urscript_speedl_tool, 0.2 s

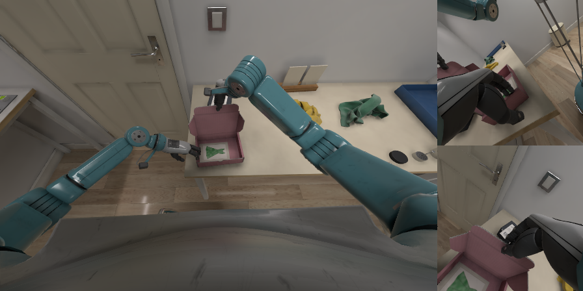R -2 400 405, -21 98 -2, -12 0 99, 0, tips 15 39 125, 21 54 126, 4 54 126. L -125 568 267, 21 98 2, -97 21 -12, 50, tips 15 -14 124, 21 -79 126, 4 -79 125. Base. Camera 627, 0 86 50, 100 0 0

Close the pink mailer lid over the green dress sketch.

speedl(in_tool([0.000, 0.000, 0.000, 0.00, 0.00, 0.00]), a=5) # right
rq_move(255) # right
set_thumb([0.020, 0.137, -0.066]) # right
set_index([-0.010, -0.087, -0.043]) # right
set_middle([0.004, -0.045, -0.023]) # right
speedl(in_tool([-0.001, 0.006, 0.016, 0.00, 0.00, 0.00]), a=5) # left
rq_move(122) # left
set_thumb([0.000, 0.000, 0.000]) # left
set_index([0.000, 0.000, 0.000]) # left
set_middle([0.000, 0.000, 0.000]) # left
set_base([0.000, 0.000, 0.00])
